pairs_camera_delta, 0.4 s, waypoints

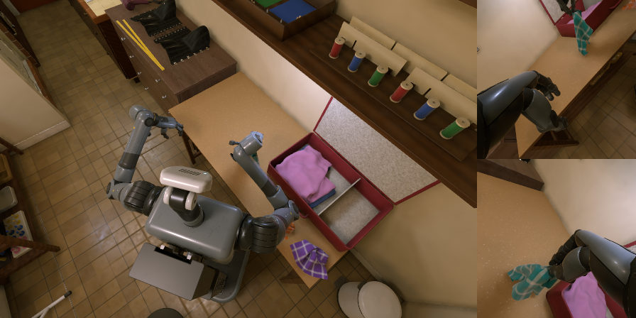R 70 -63 1163, 0 47 88, 30 -84 45, 0, tips 16 36 123, 24 49 124, 6 48 123, -14 43 56. L -344 -128 1223, -1 49 87, -93 33 -19, 50, tips 17 -14 124, 27 -80 125, 6 -80 125, -13 -40 67. Base. Camera 1218, 0 -47 -88

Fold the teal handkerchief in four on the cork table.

R: position x=-10 y=-10 z=+34 rotation rx=+0.3 ry=-0.7 rz=-1.2 thumb thumb_x=+5 thumb_y=+34 thumb_z=-17 index index_x=-1 index_y=-19 index_z=-9 middle middle_x=+0 middle_y=-15 middle_z=-9 ring ring_x=+0 ring_y=+0 ring_z=+1 | L: position x=+0 y=+0 z=+1 rotation rx=-0.1 ry=+0.0 rz=+0.0 grip=+1 thumb thumb_x=+0 thumb_y=+0 thumb_z=+0 index index_x=+0 index_y=+0 index_z=+0 middle middle_x=+0 middle_y=+0 middle_z=+0 ring ring_x=+0 ring_y=+0 ring_z=+0 | base forward=+0 left=+0 turn_left=+0.0
